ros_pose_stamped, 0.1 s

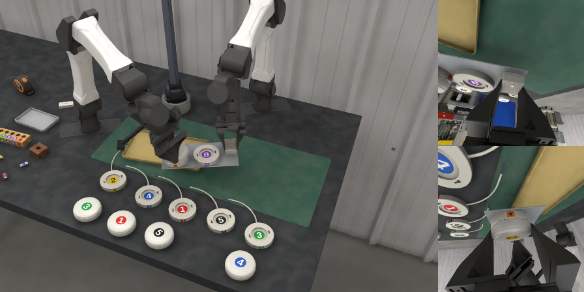R 341 -51 96, -3 62 -78, -100 -2 2, 74. L 342 120 90, 47 -7 -88, 18 98 2, 34. Camera 1273 -105 944, -73 15 -67, 20 98 0
right_pose: {position: {x: 0.3412, y: -0.0510, z: 0.0964}, orientation: {x: -0.673, y: 0.662, z: 0.242, w: 0.225}}
right_gripper: {position: 0.0739}
left_pose: {position: {x: 0.3420, y: 0.1197, z: 0.0896}, orientation: {x: 0.088, y: 0.966, z: -0.014, w: 0.243}}
left_gripper: {position: 0.0336}

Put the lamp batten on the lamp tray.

right_pose: {position: {x: 0.3399, y: -0.0512, z: 0.0968}, orientation: {x: -0.642, y: 0.695, z: 0.228, w: 0.230}}
right_gripper: {position: 0.0688}
left_pose: {position: {x: 0.3418, y: 0.1193, z: 0.0896}, orientation: {x: 0.087, y: 0.966, z: -0.014, w: 0.243}}
left_gripper: {position: 0.0236}
